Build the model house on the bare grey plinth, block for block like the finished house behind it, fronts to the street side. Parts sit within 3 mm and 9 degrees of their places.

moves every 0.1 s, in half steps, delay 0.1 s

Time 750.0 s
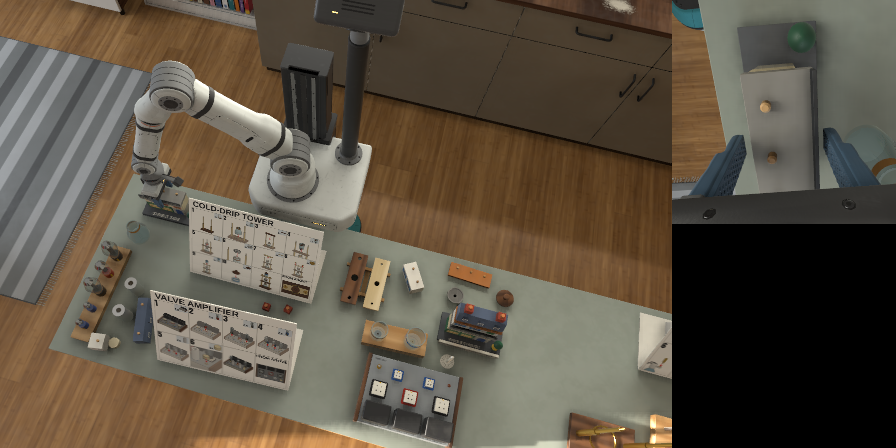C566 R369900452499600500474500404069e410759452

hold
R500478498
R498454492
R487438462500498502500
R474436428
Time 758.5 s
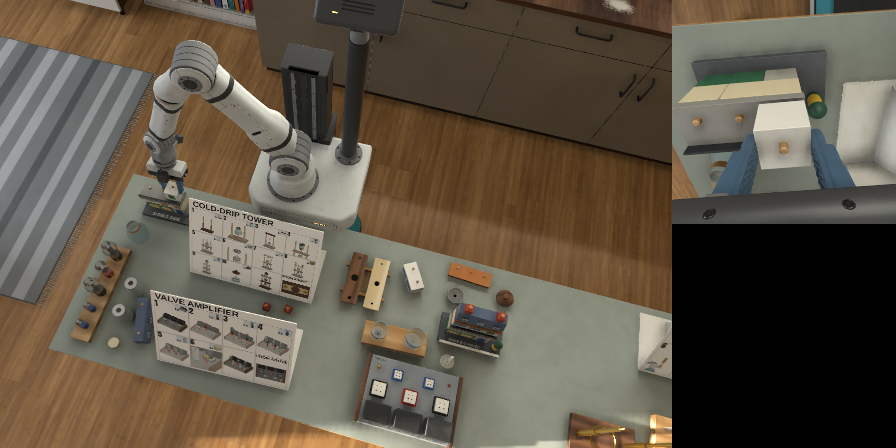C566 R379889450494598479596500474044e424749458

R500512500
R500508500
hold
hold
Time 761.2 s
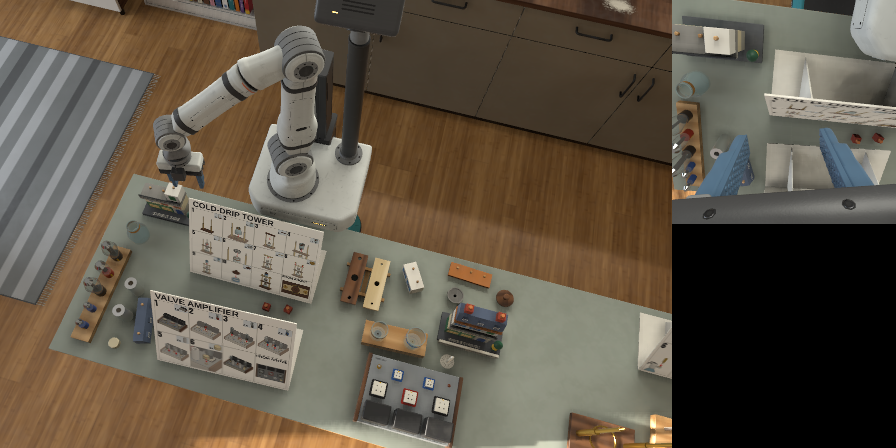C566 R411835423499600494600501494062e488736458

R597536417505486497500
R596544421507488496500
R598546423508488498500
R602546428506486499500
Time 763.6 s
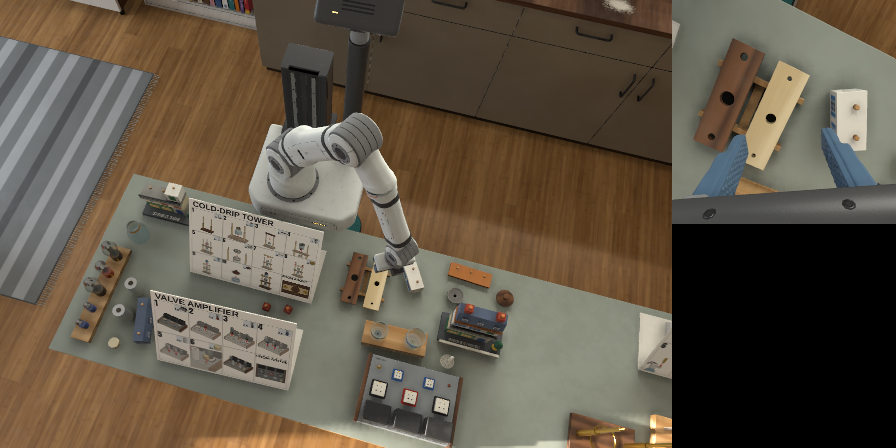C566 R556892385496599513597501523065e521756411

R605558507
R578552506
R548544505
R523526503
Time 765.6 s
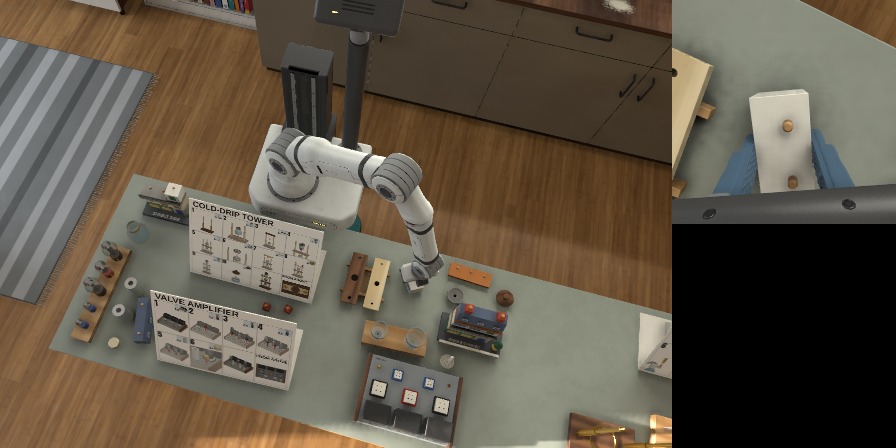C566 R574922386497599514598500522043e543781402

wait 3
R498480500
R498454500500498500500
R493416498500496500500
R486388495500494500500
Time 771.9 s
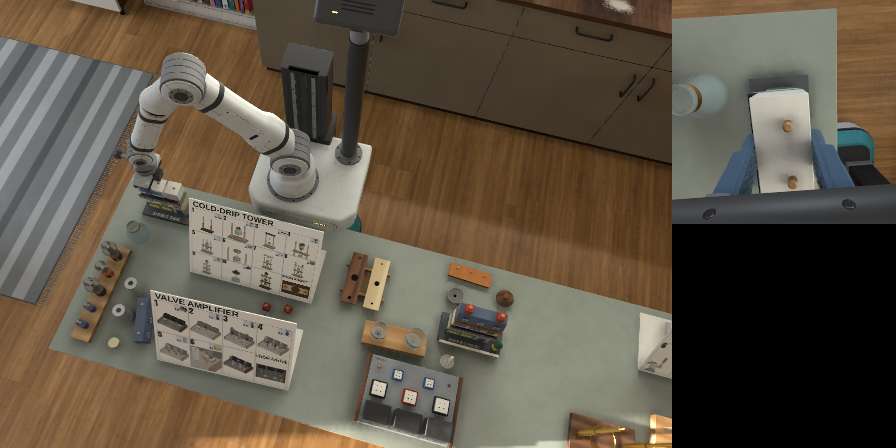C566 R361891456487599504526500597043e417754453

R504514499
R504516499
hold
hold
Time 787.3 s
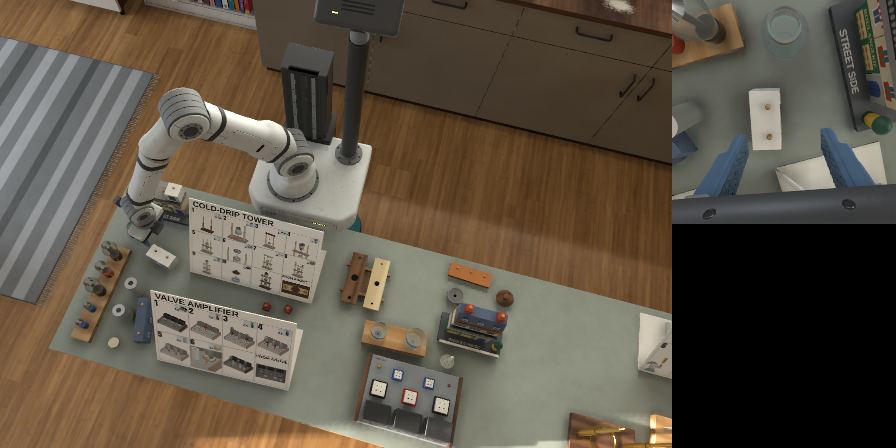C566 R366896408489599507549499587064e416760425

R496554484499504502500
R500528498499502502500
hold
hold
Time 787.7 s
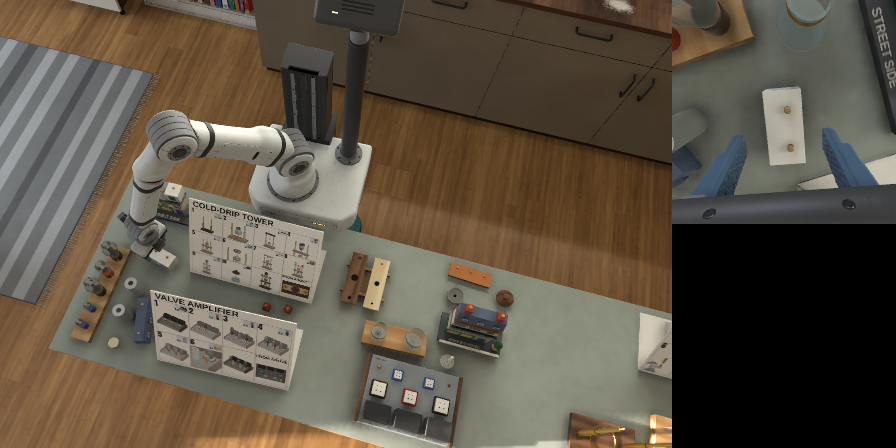C566 R365904406488599507551500586067e412765421

hold
hold
hold
R502512500500500500494
R501530498
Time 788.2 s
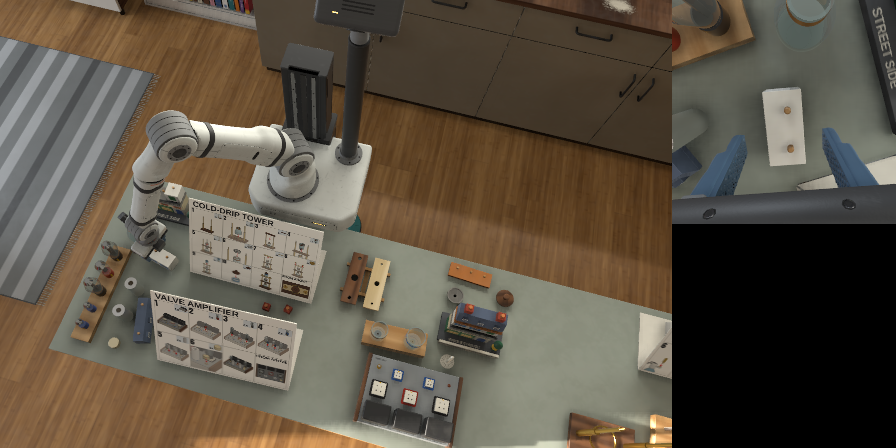C566 R365904406488599507551500586067e411765421

R501550498
R502562500
R502560500
R500548500500500500497
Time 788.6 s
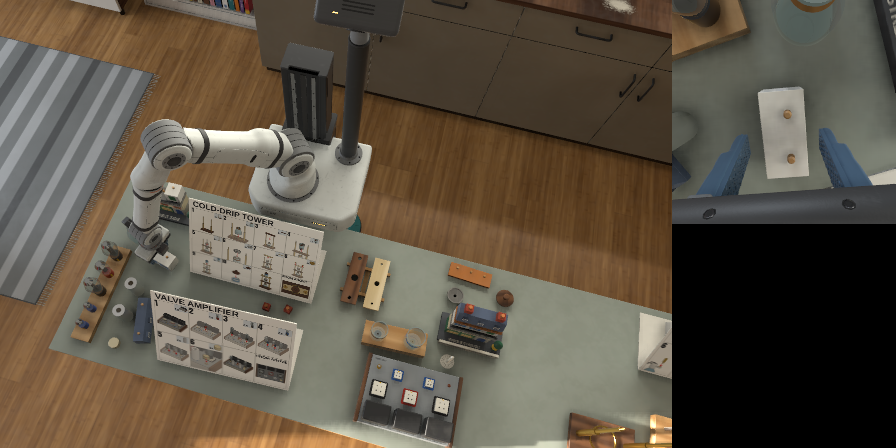C566 R365915406488599507551500586061e405774418

R500532500
R502520501500500500460
R500510500500500500460
R500506500500500500460
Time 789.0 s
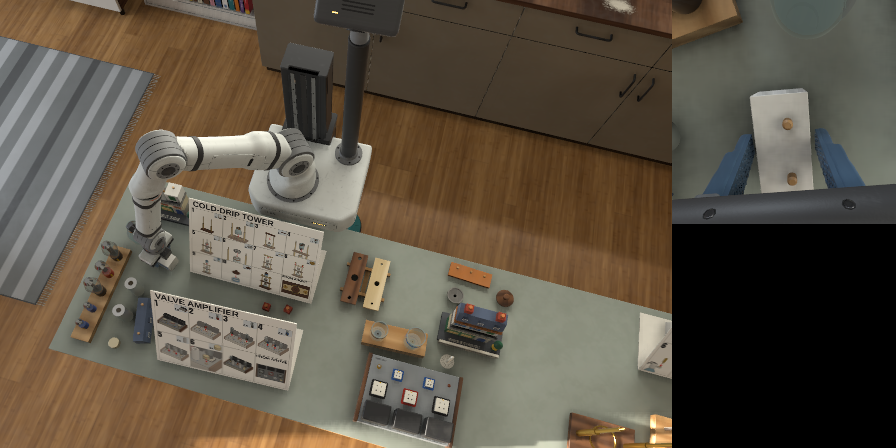C566 R365921405488599507551500586045e402778416

R500504500500500500490
R500504500500500500490
R500504500500500500490
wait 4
R500484500
R499460502
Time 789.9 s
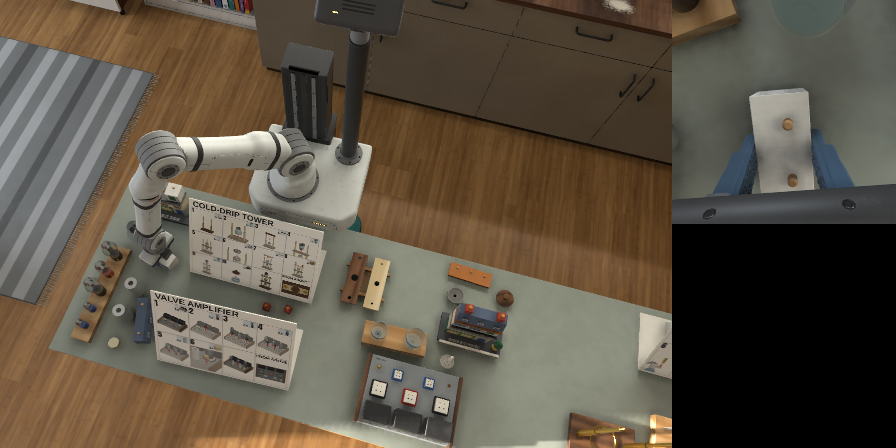C566 R365921405488599507551500586043e403777417

R498424507
R499400515500498500500
R496388528500492500500
R495390547500486500500
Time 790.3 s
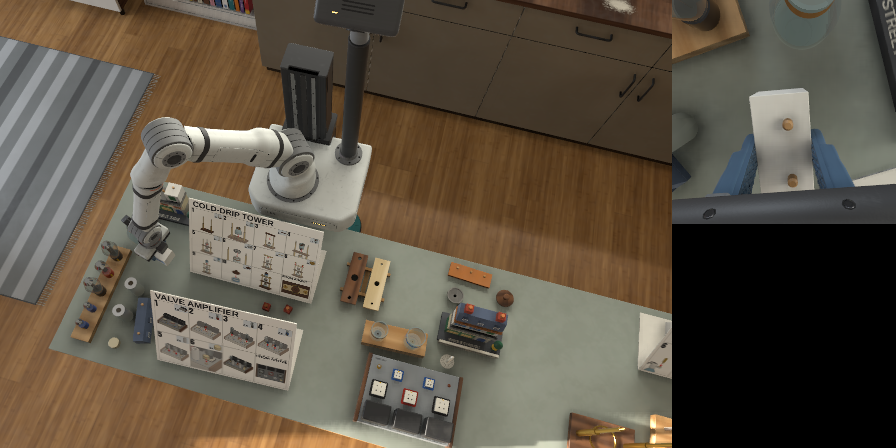C566 R365904407488599507549500587043e413763424

R490402568500480500500
R490418587500476500500
R489440597502476500500
R490460595502480500500
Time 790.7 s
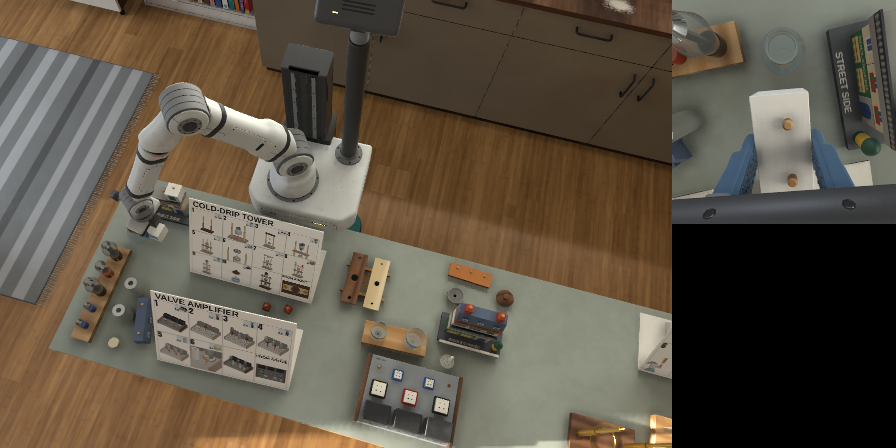C566 R363885423487599504536501593043e423751438

R491488572500486500500
R494510545500490500500
R498514519
R499506506
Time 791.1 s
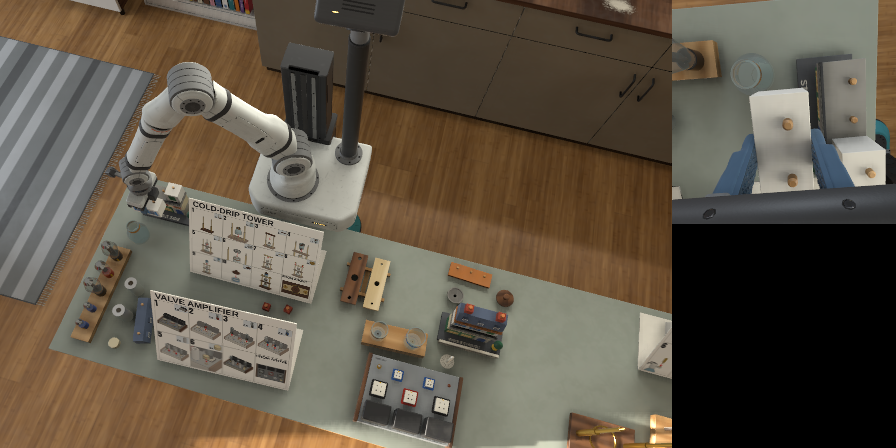C566 R362884436487599503526500596043e423751444

hold
hold
R487500507
R477500516
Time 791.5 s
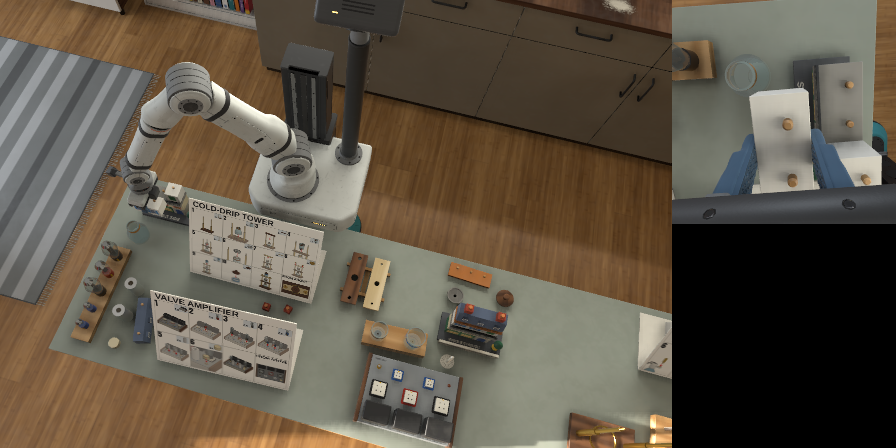C566 R361884437487599503526500596043e422751444

R476500537
R484502553
R503504565
R520508565
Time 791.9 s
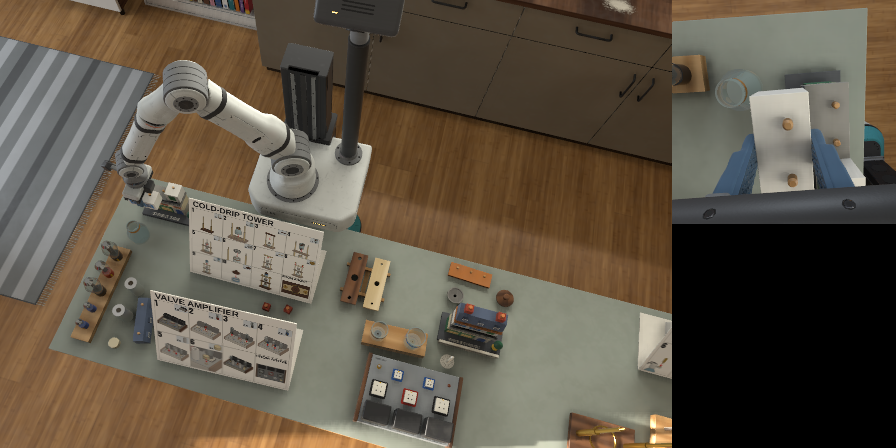C566 R358885447487599503526501596043e420752449

R525516552
R518522533
R510522514
R505518505
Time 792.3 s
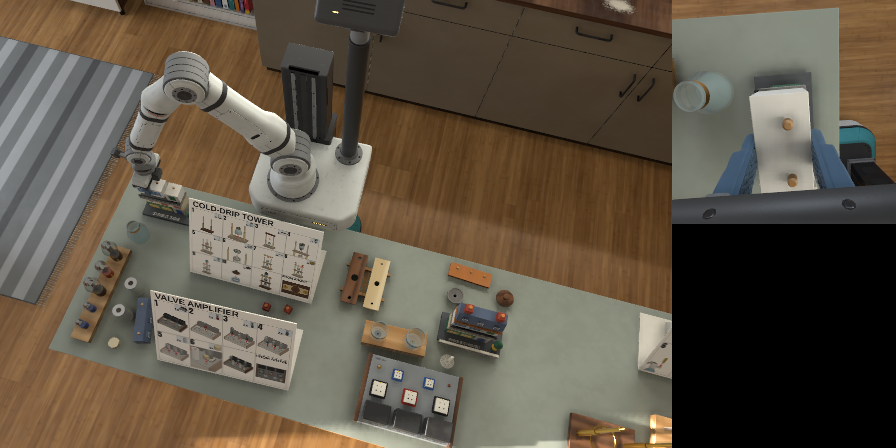C566 R361888455487599503526500596043e419753453

R502516501
R500514500
R500512500
R500510500
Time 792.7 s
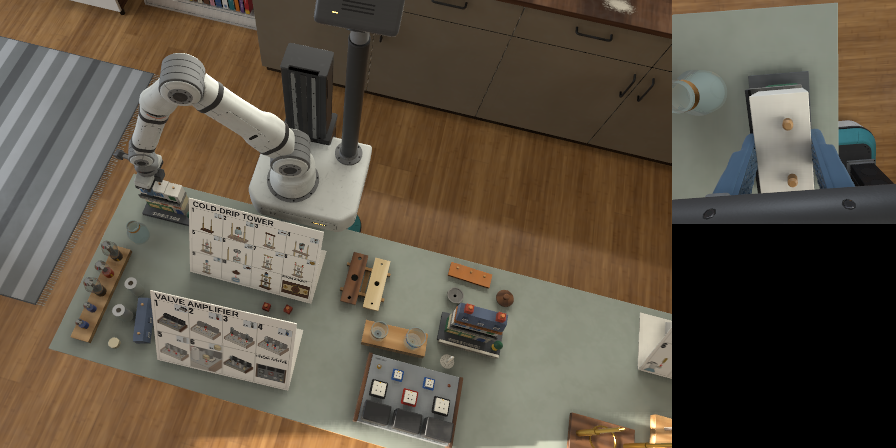C566 R362892455487599503526500596043e416754453

R500506500
hold
hold
R500502498500498500515
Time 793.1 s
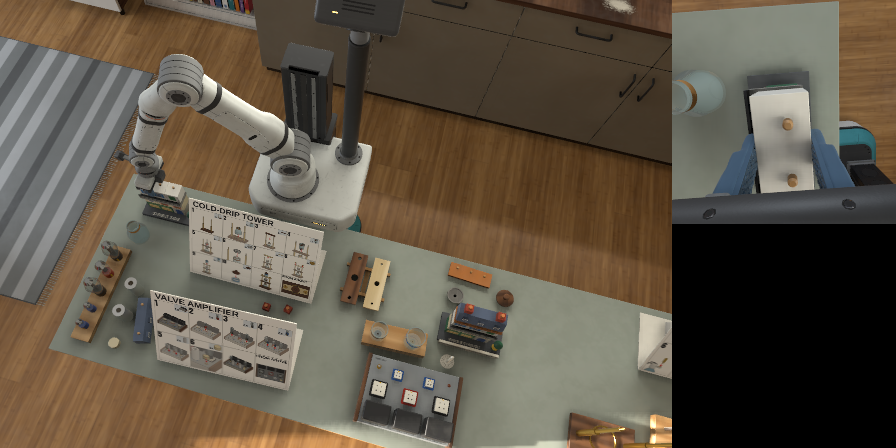C566 R362893455487599504526500596043e416755453

hold
R500502500500500500500
hold
hold
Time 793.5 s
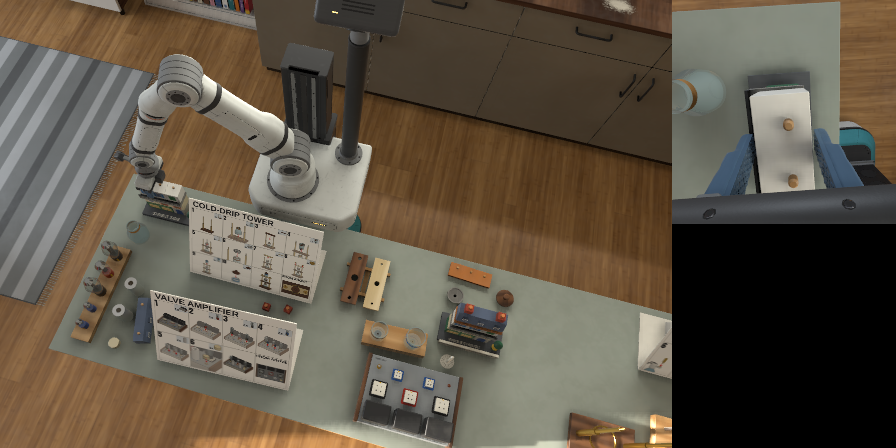C566 R362893455487599504526500597058e416755453

hold
hold
hold
R500478500
R500452500
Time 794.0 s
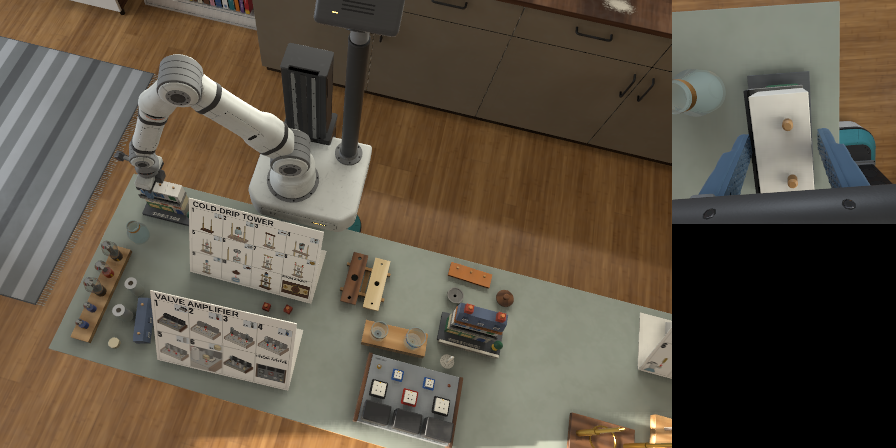C566 R362890455487599504526500597058e417754453

R503418497
R506394492
R518380481
R530382472500502500503
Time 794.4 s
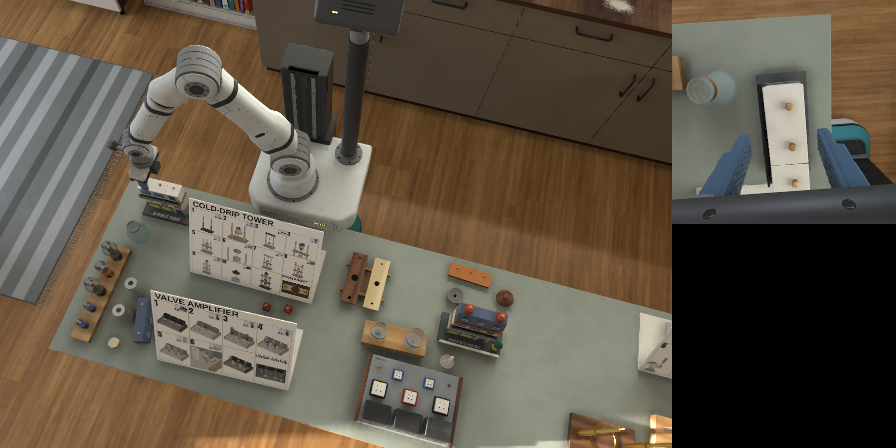C566 R364870454487599503526500597058e434744453

R547394456
R562408442
R577428428
R585446420500500498500
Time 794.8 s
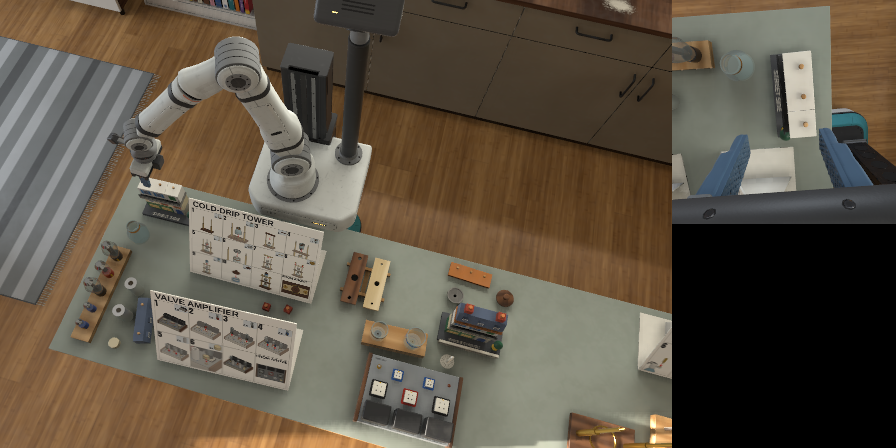C566 R377851442486599504527500596061e457737450

R591468416
R594484413
R596496411
R597504408500502498503
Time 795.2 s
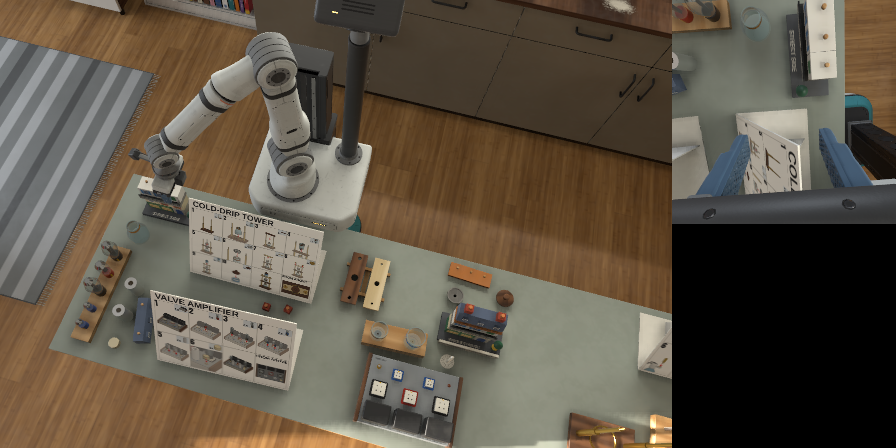C566 R397846424486599504527500596061e474735452

R598512410
R596520411
R596524413498500499500
R599528414
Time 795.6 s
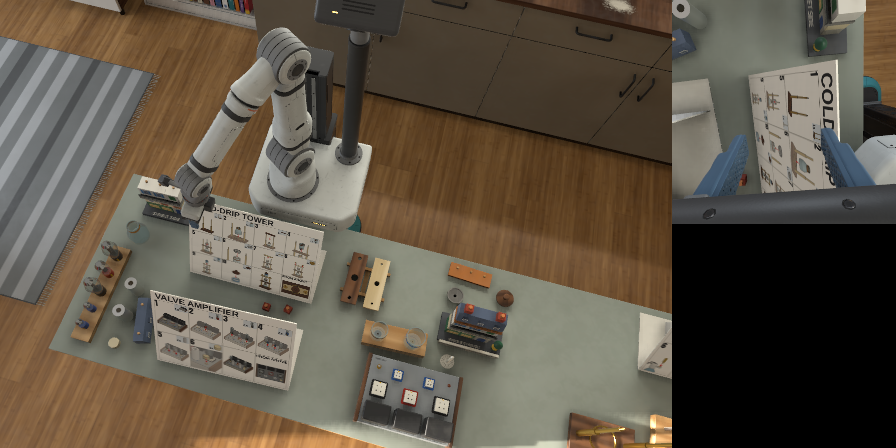C566 R417849406486599505528499596064e477735454

R601530416
R604532419
R605532425498502499500
R609532430498502499503
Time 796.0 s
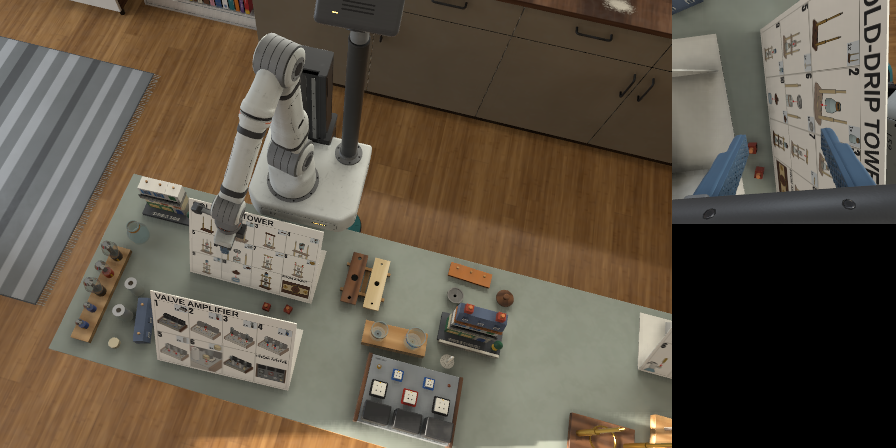C566 R438855389486599505528500596064e474735449

R614532435
R615532439499500496500
R618534444499502496500
R620534452
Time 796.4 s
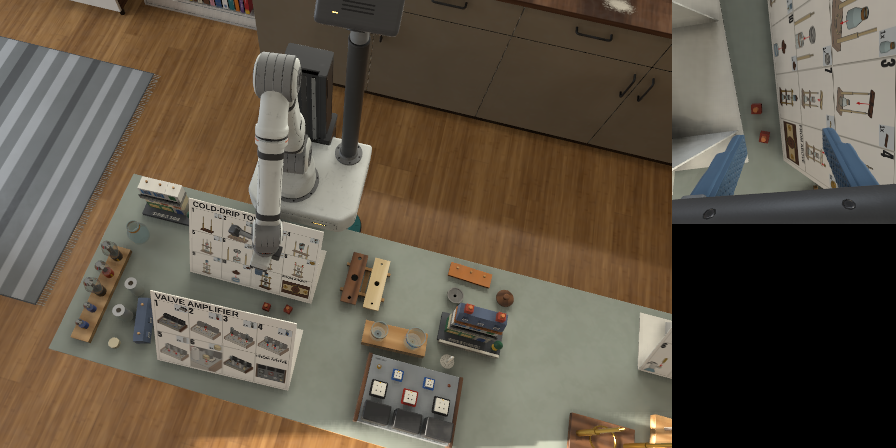C566 R462862377486599505529500596067e475736437

R624534460
R625534465
R627534471500502498500
R626534478500502498503
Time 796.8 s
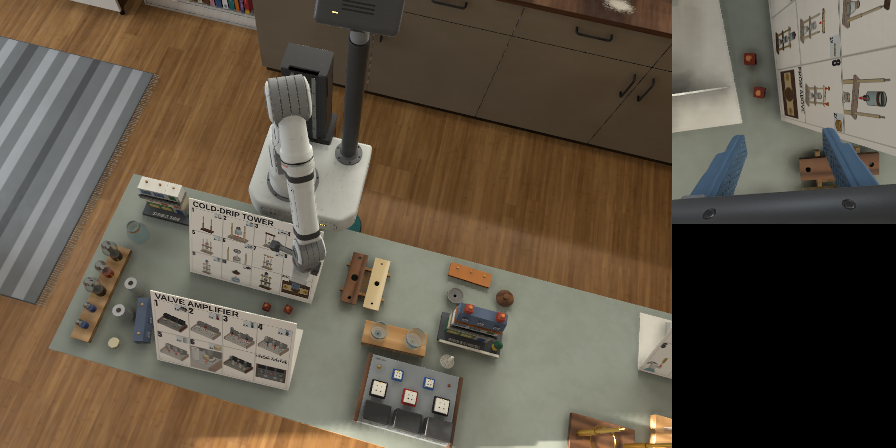C566 R492869369486599504531500595067e483739425

R628534485
R630534493
R630532499
R629532504500502498500
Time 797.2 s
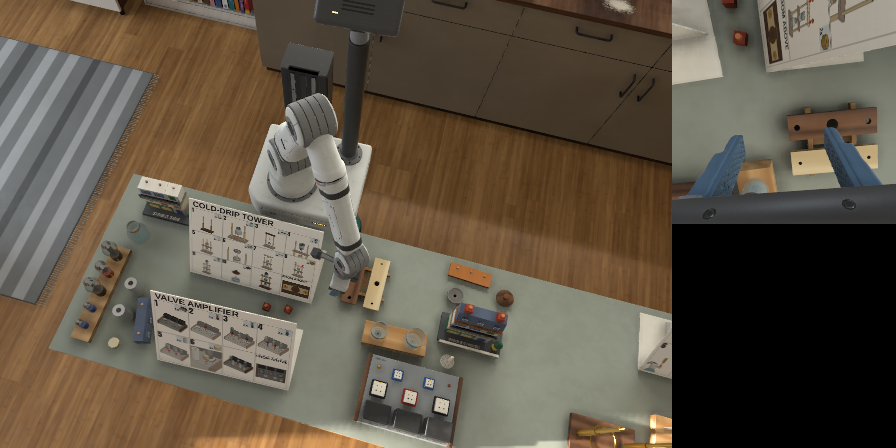C566 R515875368486599504531500595070e496744416

R630532510
R629534516
R628532520
R627532525
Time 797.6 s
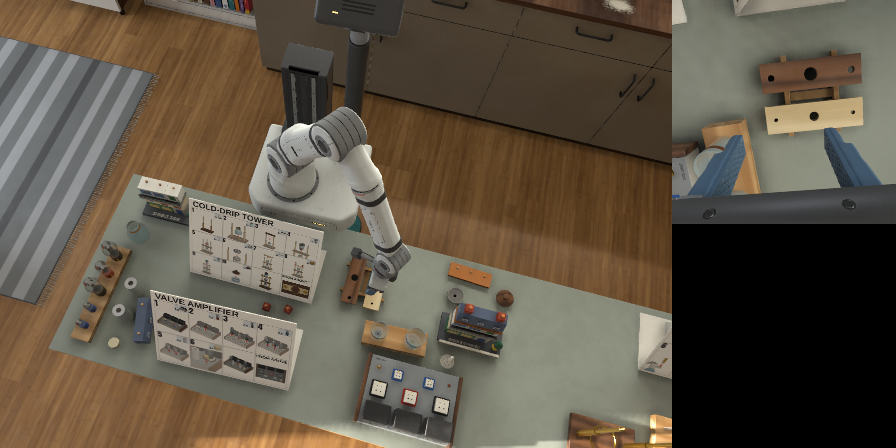C566 R546881372486599504531500595070e512751412

R628532527501502498500
R626532529
R626534529
R624534529
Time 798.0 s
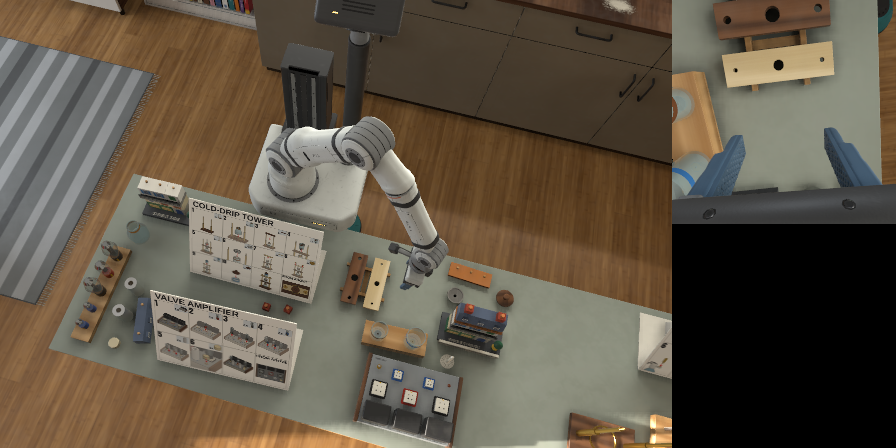C566 R572888378486599505532500595070e528760412

R626536529
R626536529500502498500
R624538529
R623540530
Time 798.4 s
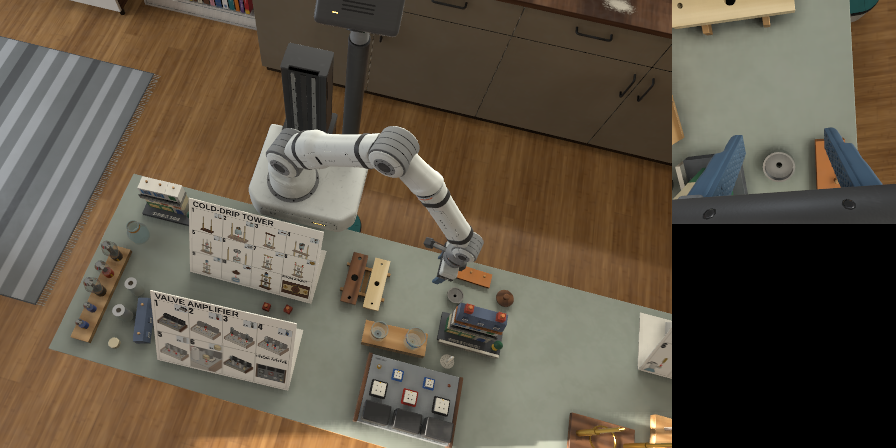C566 R595893384486599505533500594070e544773414

R618544527
R609546525
R583544519
R553538514
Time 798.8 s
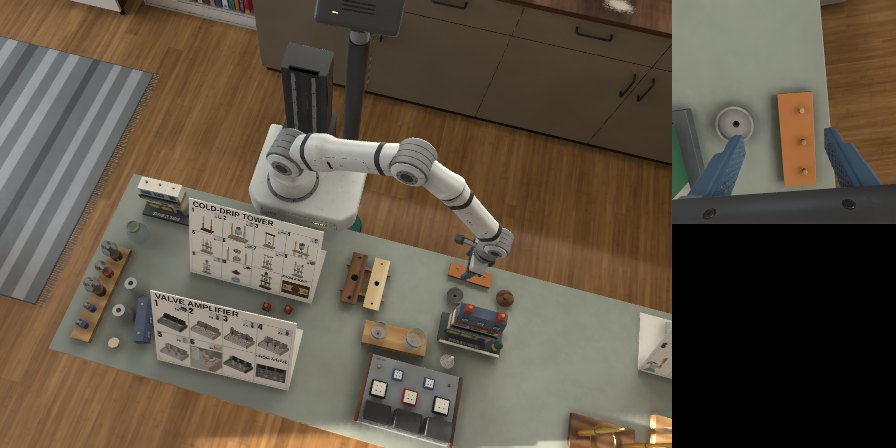C566 R617902389486599505533500594070e557789417

R524524506
hold
hold
hold
